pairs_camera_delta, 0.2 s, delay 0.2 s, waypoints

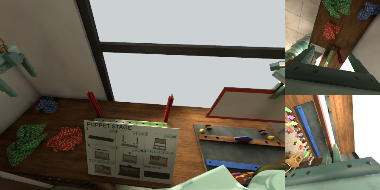R 600 2 506, 0 72 69, 9 -69 72, 7. L -454 -47 420, -1 72 70, -10 -69 71, 110. Base. Camera 688, 0 -72 -69

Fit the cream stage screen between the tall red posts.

R: position x=-64 y=-62 z=-50 rotation rx=+0.4 ry=-0.3 rz=-0.2 grip=-7 | L: position x=-2 y=-16 z=-12 rotation rx=-0.5 ry=-1.0 rz=-0.9 | base forward=+0 left=+0 turn_left=+0.0
